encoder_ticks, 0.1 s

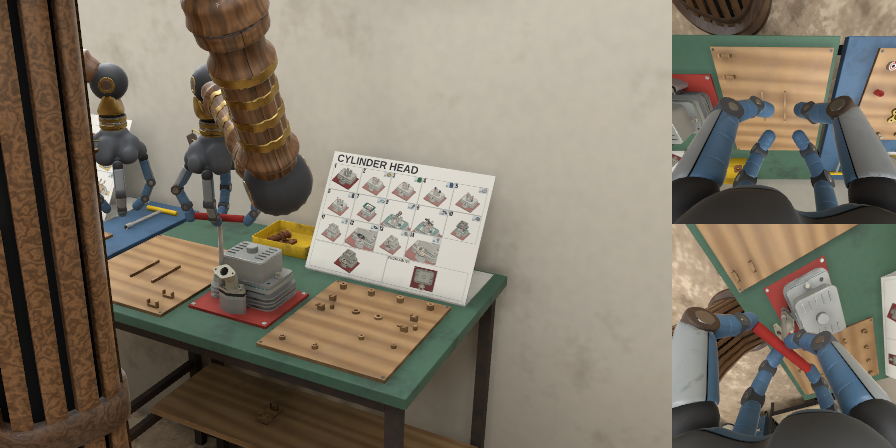R joints -21 25 -50 91 20 -107 125, 398 252 214, 0 0 -100, 63 -78 0, 103, tips 0 -61 178, 15 -1 178, 0 61 178, -13 0 178. L joints 102 82 -137 121 54 -56 9, 309 525 189, 0 0 -100, -91 42 0, 46, tips 0 33 179, 33 0 179, 0 -33 179, -33 0 179. Torso joints 663. Base. Camera -441 -1088 807, 61 70 -36, 75 -66 0
1812,2329,1484,3085,2270,832,3467,103,0,-61,178,15,-1,178,0,61,178,-13,0,178,3213,2987,486,3430,2660,1406,2150,46,0,33,179,33,0,179,0,-33,179,-33,0,179,663,0,0,2048

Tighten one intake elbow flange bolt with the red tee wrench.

1776,2313,1542,3086,2243,824,3665,88,0,-31,169,-19,-2,153,0,20,165,21,-1,151,3213,2986,486,3430,2660,1405,2150,46,0,33,179,33,0,179,0,-33,179,-33,0,179,663,0,0,2048
